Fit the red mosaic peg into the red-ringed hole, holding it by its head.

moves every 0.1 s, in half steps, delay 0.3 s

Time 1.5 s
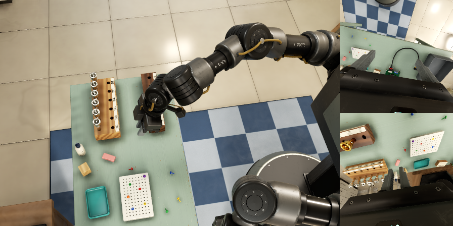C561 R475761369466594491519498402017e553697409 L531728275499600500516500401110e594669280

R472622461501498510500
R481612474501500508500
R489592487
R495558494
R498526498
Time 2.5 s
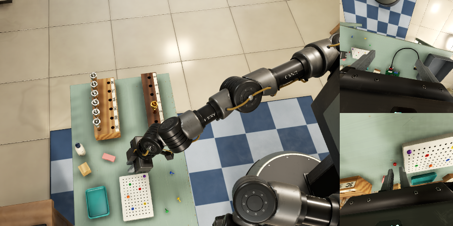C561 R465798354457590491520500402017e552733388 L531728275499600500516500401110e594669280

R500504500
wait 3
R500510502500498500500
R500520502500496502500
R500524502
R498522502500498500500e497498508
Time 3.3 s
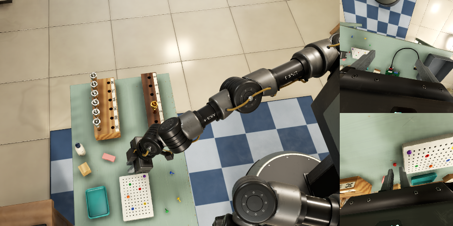C561 R465799354457590491520500402017e552733388 L531728275500600500516500401110e594669280

R500518500e500500502
R500512500
hold
hold
hold
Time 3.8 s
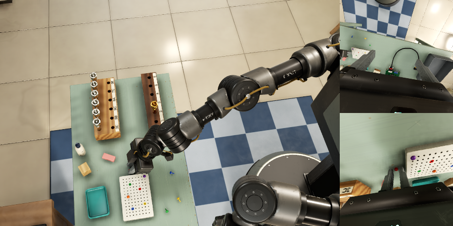C561 R465803355457590491522500402017e551734390 L531728275500600500516500401110e594669280

R500506500500500500492
hold
hold
hold
hold
hold
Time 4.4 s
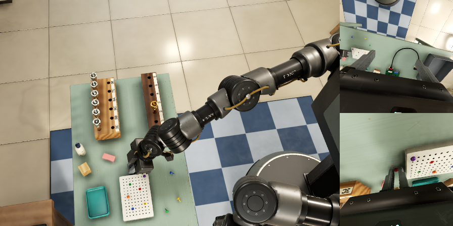C561 R465803355457590490522500402013e551734390 L531728275499600500516500401110e594669280

R498506500500500500497
R498506500500500500507
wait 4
R508488503500496500500
R523470508500492498500
R544462513500478498500e469428606
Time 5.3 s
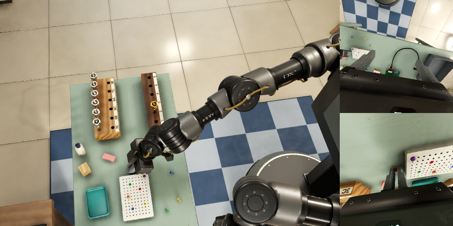C561 R465803355457590490522500402009e551735390 L531728275499600500516500401110e594669280

R562470517500466498500e469446626
R573484520500456498500e478456635
R583504521500450500500e485472626
R575526520500456500500e493488603
R554538514498472498500
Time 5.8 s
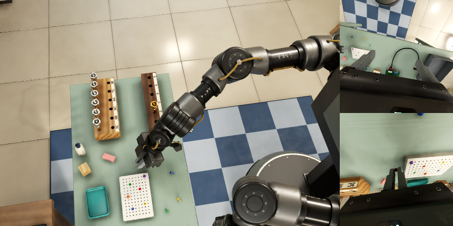C561 R474797357459590484538500408009e546724408 L531728275500600500516500401110e594669280

R527540507498486498500
R510528503
R502514500500498500510
R500506500502500500508
hold
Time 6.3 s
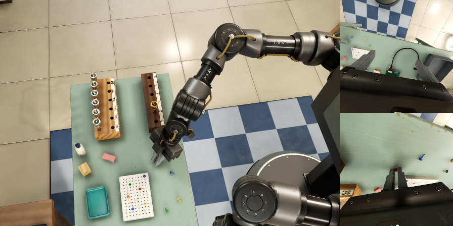C561 R487802361465590473561500420009e543723429 L531728275500600500516500401110e594669280

hold
hold
hold
R500500502503500494500
R503490506512500483500
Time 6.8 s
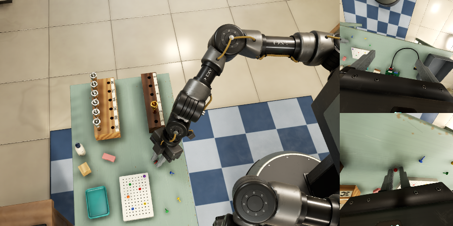C561 R488803361465590474561500421017e543724429 L531728275499600500516500401110e594669280

R507482505521500472500
R513482509528500465500
R515486504525500467500
R510490501514502480500
hold
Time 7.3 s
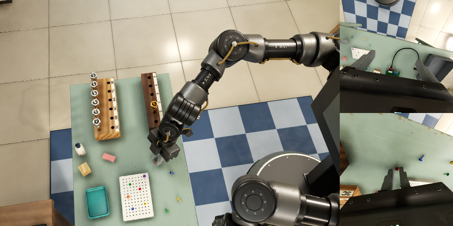C561 R488801362477596483561500421017e544721421 L531728275500600500516500401110e594669280

hold
hold
hold
hold
hold
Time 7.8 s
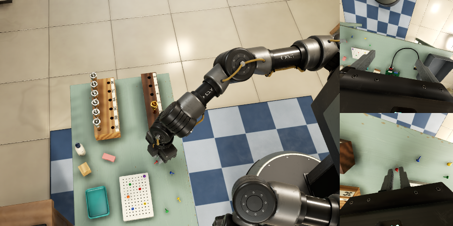C561 R490799363489599491560500420017e547721405 L531728275500600500516500401110e594669280

R498512500
R498520498500502500500
R500524498
R500520498
R498516500
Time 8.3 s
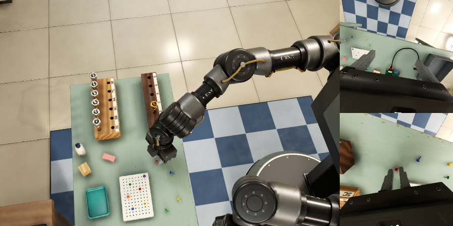C561 R490800363489599492560500420017e547721405 L531728275499600500516500401110e594669280

R498510500
R500506500
R502504500
R502504500500500500491
hold
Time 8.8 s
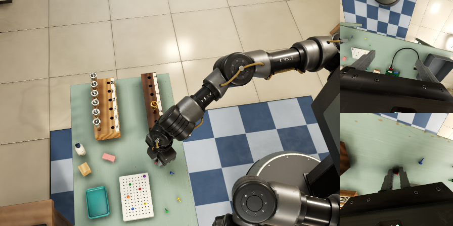C561 R489804362489599492560500420017e547724404 L531728275500600500516500401110e594669280

hold
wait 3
R498484498500490502500
R498468496502474504500
R493458493507452511500
R491466491510432519500
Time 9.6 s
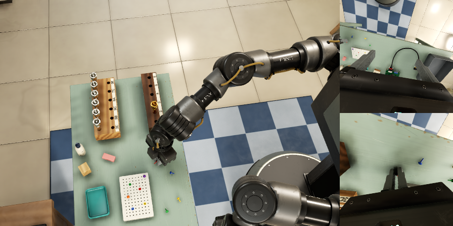C561 R489804362489599492560500420009e547724404 L531728275500600500516500401110e594669280

R487472487513422525500e508446515
R484478486515422531500
R484482480518424536500
R483484476520426540500e504468518
R481486472525430544500
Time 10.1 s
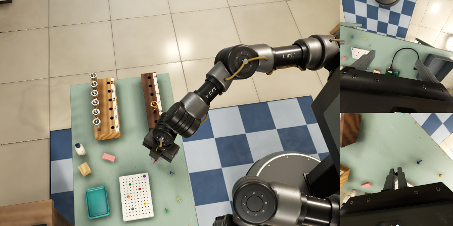C561 R487796360481598491587513453009e548716406 L531728275500600500516500401110e594669280

R479490472527434545500e504484504
R479492470531436547500e500498502
R478494468535438549500e496512500
R480496466541442548500e499514488
R480498466545444547500e500518480
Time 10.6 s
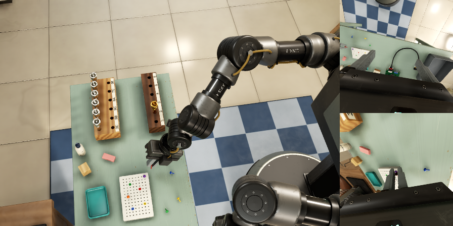C561 R483792354454588489587547516009e549709408 L531728275500600500516500401110e594669280

R480500464549446547500e501520474
R482504464553450547500e501528474
R482506466557452542500e499534472
R484508465563454540500e501538476
R487512469566456533500e500540478
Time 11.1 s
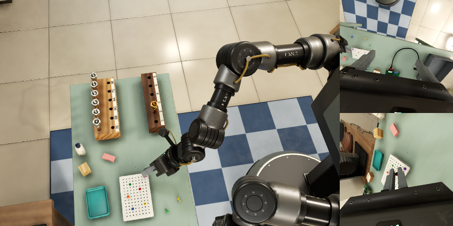C561 R478790346428568487541558570009e548714405 L531728275500600500516500401110e594670280

R489518471565460529500e504536479
R490522479552468521500e501532488
R493526487535480510500e501526492
R497520494519490504500e500514496
hold
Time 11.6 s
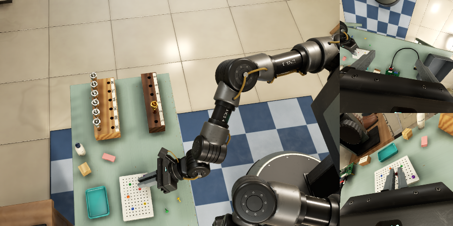C561 R474792338414549486494517598009e548724398 L531728275499600500516500401110e594669280

hold
R500500500
hold
hold
hold
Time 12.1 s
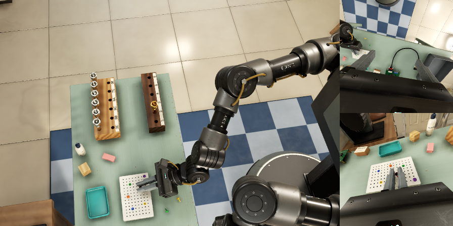C561 R473796336413547486484500599009e549729397 L531728275500600500516500401110e594669280

R498504500
R496506500
R496508500
R498510500e496506504
R500510500e495510509
R500510502e495510513
R500508502e497504508
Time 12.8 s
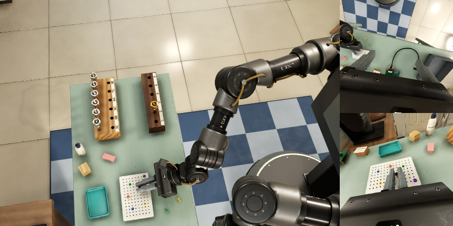C561 R473796336413547486484500599009e549729397 L531728275500600500516500401110e594669280

Re496500504
R500504500
hold
hold
R500502500500500500507
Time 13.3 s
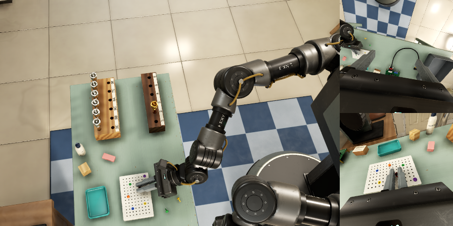C561 R473798336413547486484500599009e548732398 L531728275499600500516500401110e594670280

hold
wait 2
R500496500
R500484500
R502480500
R504486502
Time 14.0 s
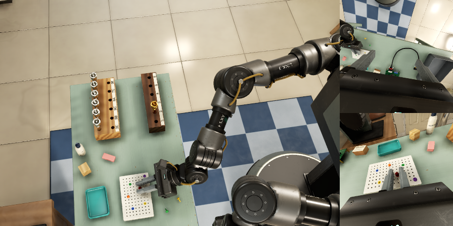C561 R473798336413547486484500599016e548732398 L531728275500600500516500401110e594670280

R504496502
hold
hold
R500502500500500500484
hold
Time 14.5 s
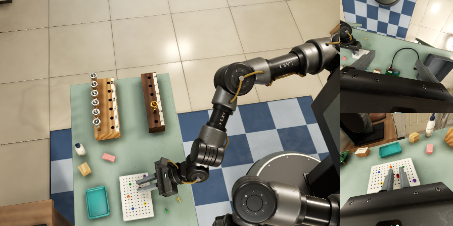C561 R473794336413547486484500599016e548730399 L531728275500600500516500401110e594670280

hold
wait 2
R500506500
R500512500
R500516500
R500516500
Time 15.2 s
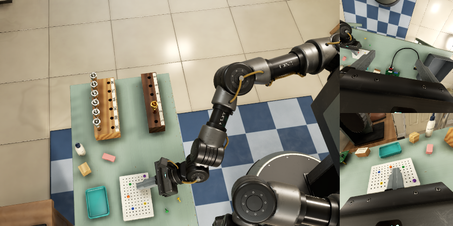C561 R473794336413547486484500599000e548730399 L531728275500600500516500401110e594670280

R500516500
R500516500
hold
hold
R500488500
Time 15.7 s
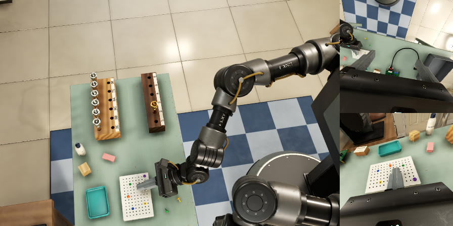C561 R473797336413547486484500599000e548732399 L531728275499600500516500401110e594670280

R502466502500500498540
R517432504500500500540
R539414506500500500540
R553408506500500500540e506422517
R555422508500500500540
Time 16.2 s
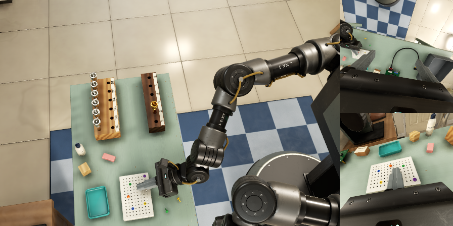C561 R473794336413547486484500599000e547730399 L531728275500600500516500401110e594670280

R537454504500500500529
R514484502
hold
hold
hold
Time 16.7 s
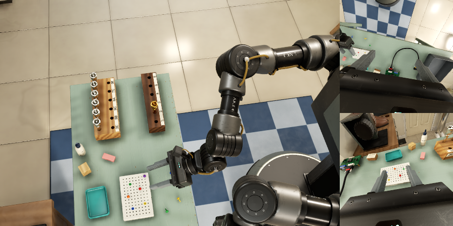C561 R484776338413547485483500599059e548716404 L531728275499600500516500401110e594669280

hold
hold
hold
hold
hold
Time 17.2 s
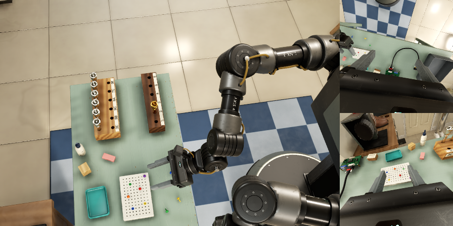C561 R484775338413547485484500599060e548716404 L531728275500600500516500401110e594669280

hold
hold
hold
hold
hold
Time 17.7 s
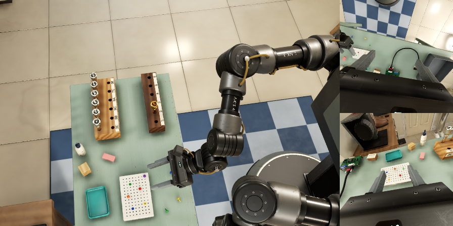C561 R484775338413547485484500599060e548716404 L531728275500600500516500401110e594669280

hold
hold
hold
hold
hold
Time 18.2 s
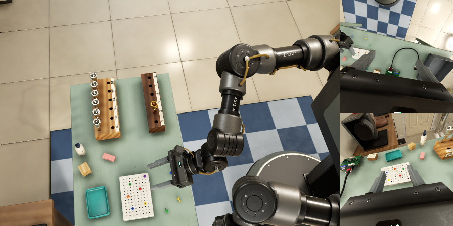C561 R484775338413547485484500599060e548716404 L531728275500600500516500401110e594669280

done
